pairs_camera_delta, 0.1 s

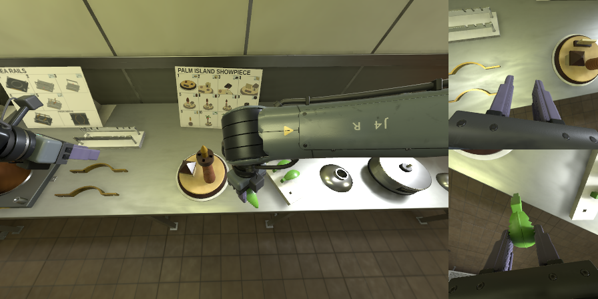R 72 131 455, 14 70 70, 79 -51 35, 36. L -383 9 418, 14 14 98, 95 25 -17, 32. Base. Camera 635, 0 -56 -83

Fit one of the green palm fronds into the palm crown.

R: position x=-33 y=+2 z=-14 rotation rx=+0.0 ry=+5.4 rz=+7.9 grip=-6 | L: position x=+0 y=+0 z=+0 | base forward=+0 left=+0 turn_left=+0.0
